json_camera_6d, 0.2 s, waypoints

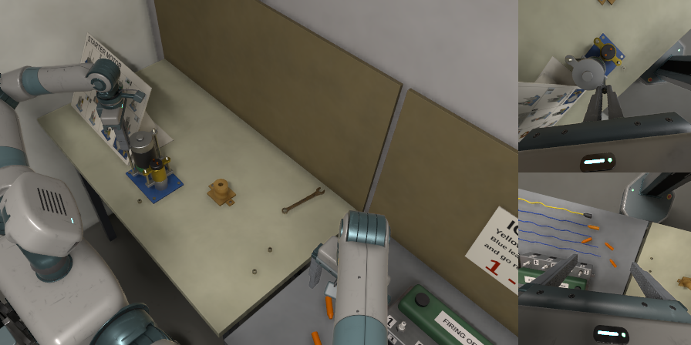R 168 269 937, -1 65 76, -72 -53 45, 128. L -412 -89 1405, 0 65 76, 5 76 -65, 12. Base. Camera 1202, 1 -65 -76
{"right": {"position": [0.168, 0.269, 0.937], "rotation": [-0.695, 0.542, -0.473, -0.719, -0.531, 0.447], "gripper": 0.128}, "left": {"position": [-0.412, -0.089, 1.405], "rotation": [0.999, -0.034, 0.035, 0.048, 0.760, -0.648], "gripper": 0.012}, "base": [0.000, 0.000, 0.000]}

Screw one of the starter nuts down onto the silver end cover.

{"right": {"position": [0.167, 0.268, 0.937], "rotation": [-0.695, 0.542, -0.473, -0.719, -0.532, 0.446], "gripper": 0.128}, "left": {"position": [-0.412, -0.089, 1.405], "rotation": [0.897, -0.333, 0.292, 0.443, 0.684, -0.580], "gripper": 0.027}, "base": [0.000, 0.000, 0.000]}
